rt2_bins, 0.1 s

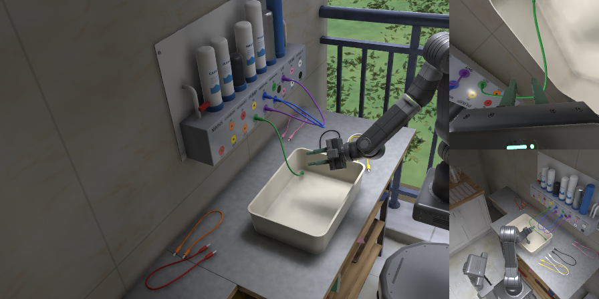R 522 255 1000, 92 21 -33, -39 55 -73, 28. Base. Camera -15 1428 1992, 51 -64 -58, -83 -54 -13

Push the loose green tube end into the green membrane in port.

0 130 120 114 134 137 103 190 128 128 128
